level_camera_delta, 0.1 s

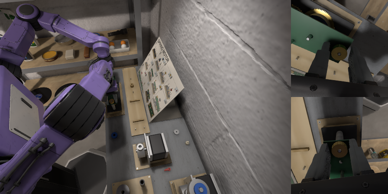R -192 607 445, 0 100 0, -96 0 -29, 35. L -229 607 633, 0 100 0, -48 0 88, 35. Base. Camera 721, -1 79 61, 100 2 0

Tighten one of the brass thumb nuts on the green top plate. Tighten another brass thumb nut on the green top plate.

R500500500500458500500 L500499500500458500500 B500500500
